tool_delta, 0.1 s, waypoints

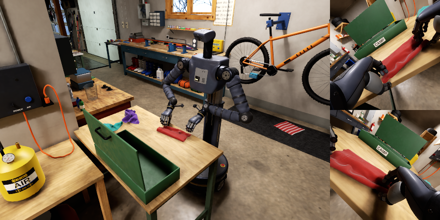R -3 895 1443, -10 92 -37, -48 -38 -79, 31, tips 15 24 124, 21 70 126, 4 70 125, -13 71 122, -28 72 110. L 177 890 1351, -30 95 -13, 70 31 64, 28, tips 15 -25 124, 21 -68 125, 4 -68 125, -13 -69 121, -28 -71 110. Base. Camera 926, -1 46 89, 100 2 0

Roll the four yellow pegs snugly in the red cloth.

R503502486500500500503t500498500i500502500m500501500r500502500l500501500 L501496478501500500505t500501500i500497500m500497500r500498500l501498500 B500500500
